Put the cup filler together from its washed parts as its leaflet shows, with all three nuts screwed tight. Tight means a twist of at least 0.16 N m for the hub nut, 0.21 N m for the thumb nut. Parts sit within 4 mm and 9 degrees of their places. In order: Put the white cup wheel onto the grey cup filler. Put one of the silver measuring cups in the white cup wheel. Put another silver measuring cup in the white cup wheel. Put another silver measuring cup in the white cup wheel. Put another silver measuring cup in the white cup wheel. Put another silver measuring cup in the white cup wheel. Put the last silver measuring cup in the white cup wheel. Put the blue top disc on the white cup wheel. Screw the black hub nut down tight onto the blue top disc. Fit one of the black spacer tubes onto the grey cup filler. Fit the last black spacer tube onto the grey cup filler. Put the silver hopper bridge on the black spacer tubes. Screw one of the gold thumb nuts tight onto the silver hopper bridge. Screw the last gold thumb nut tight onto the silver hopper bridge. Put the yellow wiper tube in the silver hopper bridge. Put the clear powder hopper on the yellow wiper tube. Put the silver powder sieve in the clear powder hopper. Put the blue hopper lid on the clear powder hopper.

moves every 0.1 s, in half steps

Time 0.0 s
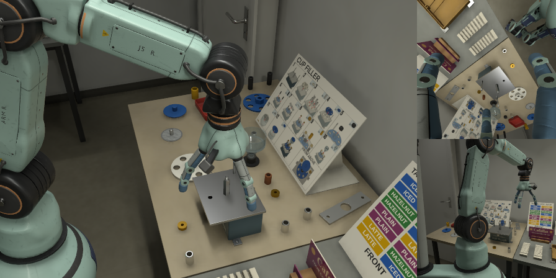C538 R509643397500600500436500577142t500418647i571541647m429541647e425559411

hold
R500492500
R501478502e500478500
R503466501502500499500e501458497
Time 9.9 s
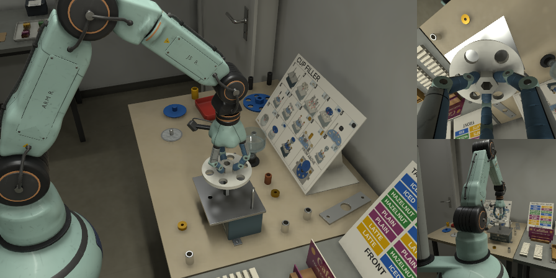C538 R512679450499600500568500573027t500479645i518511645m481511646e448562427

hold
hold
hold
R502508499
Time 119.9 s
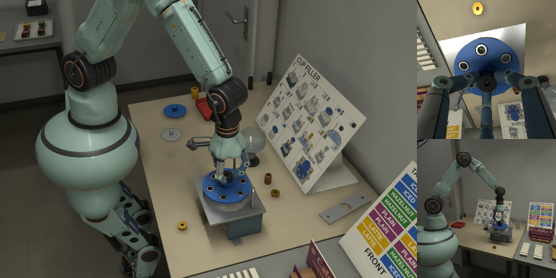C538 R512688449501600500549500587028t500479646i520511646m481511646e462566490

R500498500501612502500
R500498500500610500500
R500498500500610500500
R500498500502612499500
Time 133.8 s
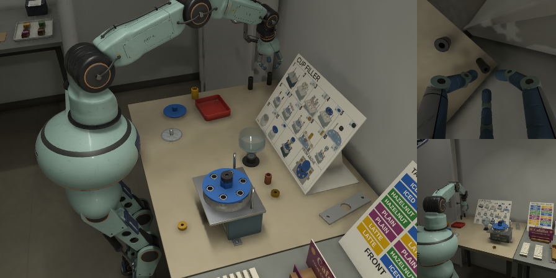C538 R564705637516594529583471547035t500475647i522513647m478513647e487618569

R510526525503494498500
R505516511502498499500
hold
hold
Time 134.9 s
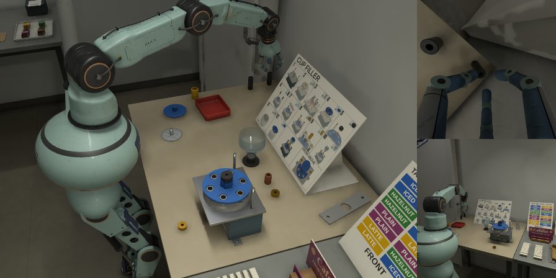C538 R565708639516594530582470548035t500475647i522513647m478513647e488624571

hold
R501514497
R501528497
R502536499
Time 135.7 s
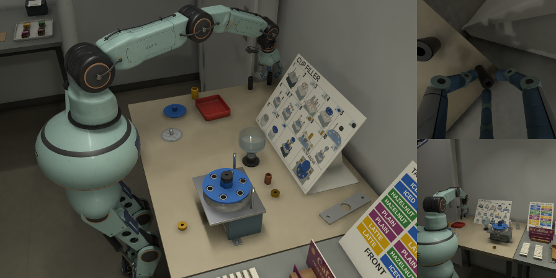C538 R566717639516594530582470548035t500475647i522513647m478513647e489631571

hold
hold
Rt500506500i494497500m505497500
Rt500512500i489494500m511494500
Rt500512500i489494500m511494500
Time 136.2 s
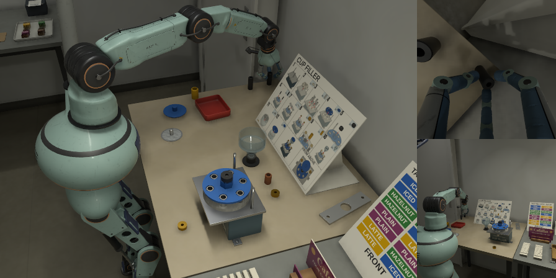C538 R566718639516594530582470548030t500478647i520512647m480512647e489631571

Rt500503499i495497498m504497498
Rt500506496i490494494m510494494
Rt500512493i483490489m516490489
Rt500514493i483491490m517491490
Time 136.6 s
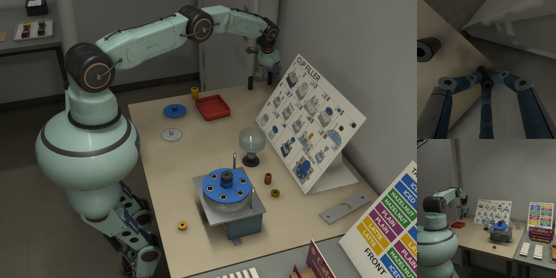C538 R566718639516594530582470548017t500483646i514508646m485508646e489631571

hold
hold
R497484492
R492470481
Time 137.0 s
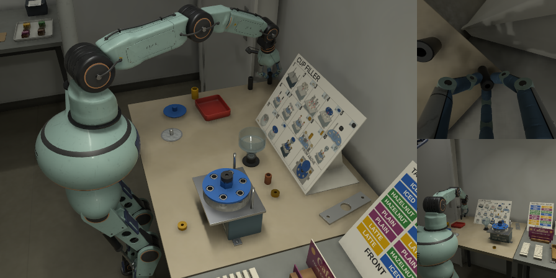C538 R565717638516594530582471549016t500484646i514508646m486508646e489629571

R481458462500502500500
R471458444498504501500
R466454429498506501500
R459452416497506502500
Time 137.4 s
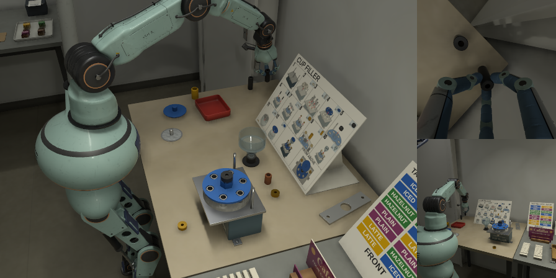C538 R560708627517594529584470546016t500484646i514508646m486508646e486607565

R459452412497506502500
R460454413498506504500
R462458412498506504500
R464462408497508502500
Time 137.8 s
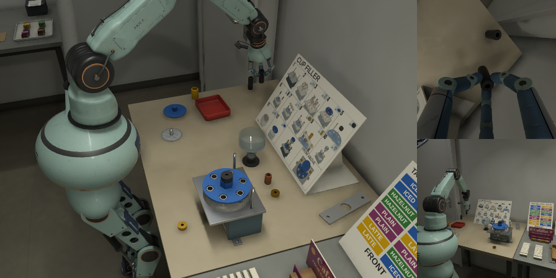C538 R551697608517594528586472542016t500484646i514508646m486508646e480587554

R467466406495508503500
R469468405495506503500
R472470403497506502500
R474472402497506502500
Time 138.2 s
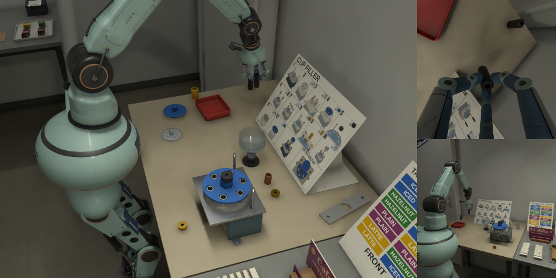C538 R544690587518595525588473538016t500484646i514508646m486508646e473574543

R475474400498506504500
R475478400498506504500
R477480399497506502500i485491492m516491491
R479480398497506502500
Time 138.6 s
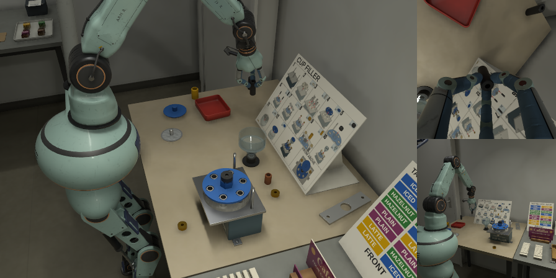C538 R539685565518596523590475534016t500484646i514508646m486508646e466565533

R479482398497506502500
R479482398497506502500
R479482398497506502500
R479482398497508502500
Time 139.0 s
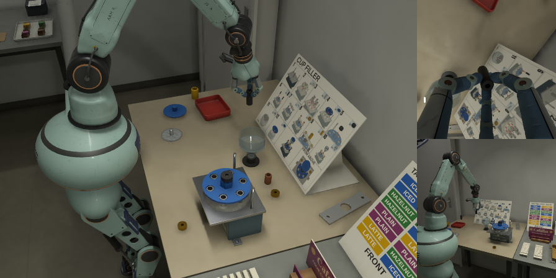C538 R534681542518596521592476531016t500484646i514508646m486508646e460560524

R481482399497508502500
R481482399497506502500
R479482395497506502500
R479482398497506502500
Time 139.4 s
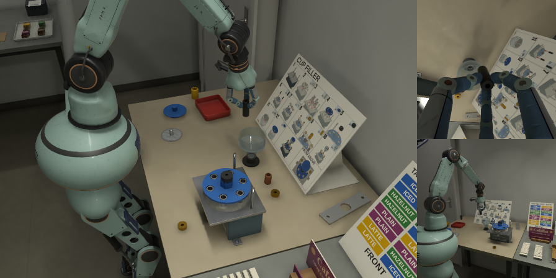C538 R529677520518597519594478526016t500484646i514508646m486508646e454557516

R479480398497506502500
R480482397497508502500
R481482394497508502500
R480482397498506504500
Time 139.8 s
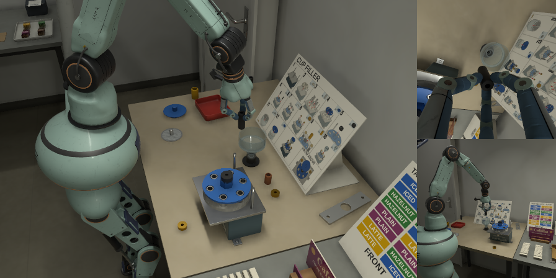C538 R524673497518597517595479521016t500484646i514508646m486508646e451556510

R480482400498506504500
R483484408497506502500
R484486421497506502500
R486492434497504502500
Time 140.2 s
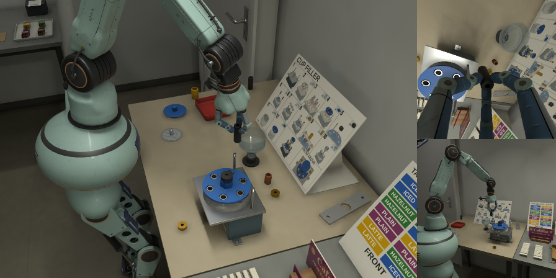C538 R520669478517597515597481517016t500484646i514508646m486508646e450556504

R490502451
R495510467498502501500
R499508484
R499502496
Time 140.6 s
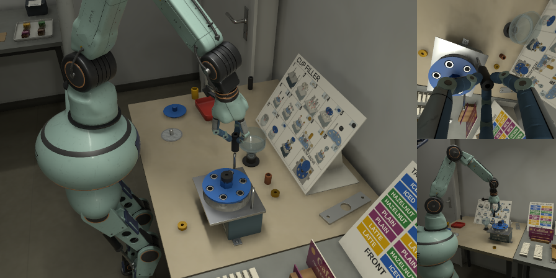C538 R519670470516598514597482516016t500484646i514508646m486508646e451557501

hold
hold
R500508500498500501500
R500514500497500502500
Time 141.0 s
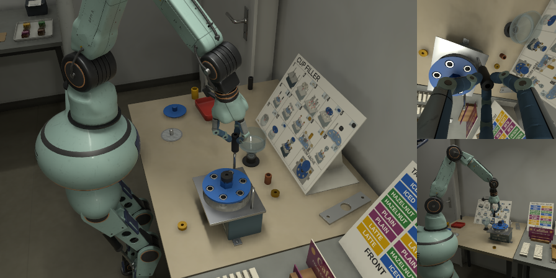C538 R518671470516598513597482516016t500484646i514508646m486508646e451557501

R500514500
R500510500
R500508500
R500508500
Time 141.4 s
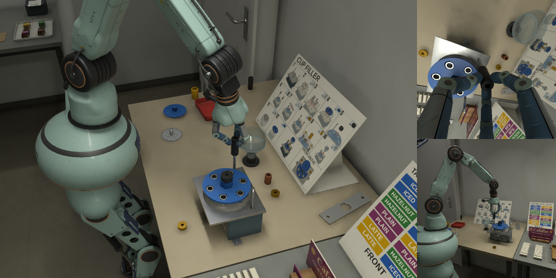C538 R518674470515598512597483516016t500484646i514508646m486508646e452558500

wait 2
R500500500
hold
R500502500
R500510500
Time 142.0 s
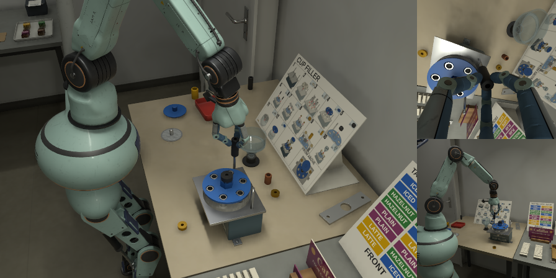C538 R518675470515598512597483516016t500484646i514508646m486508646e453558500

R500520500
R500528500
R500534500
R500542500
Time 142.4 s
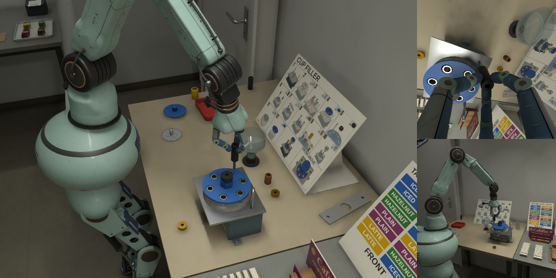C538 R518680470515598513597483516016t500484646i514508646m486508646e456560498

R500548500
R500550500
R500546500
R500532500
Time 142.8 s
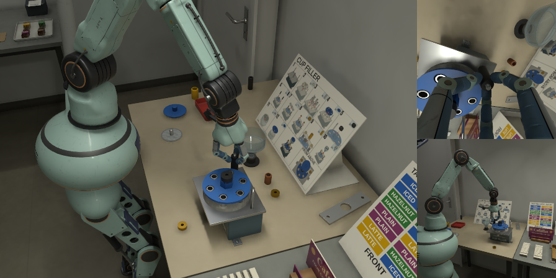C538 R518691470515598513597483516016t500484646i514508646m486508646e461564495

R500518500
R500508500t500514493m515490491
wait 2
Rt500507497i492495496m508495496
Rt500499500i499500500m501500500
Rt500498500i502501500m498501500
